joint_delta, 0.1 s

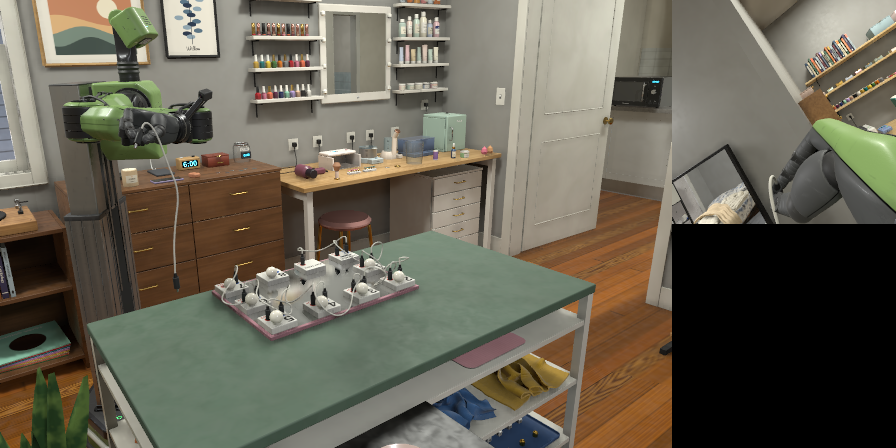R joints -1 91 78 -104 157, 309 -810 1293, 14 -96 -23, -91 -22 34, 1, tips 14 34 124, 16 56 126, 7 45 66, -10 41 59. Torso joints 744. Base. Camera 618 -1788 1415, 4 96 -29, 100 -5 -2

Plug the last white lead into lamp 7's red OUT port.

R500500500500500499t501508498i501491497m500500500r500500500 B500500500
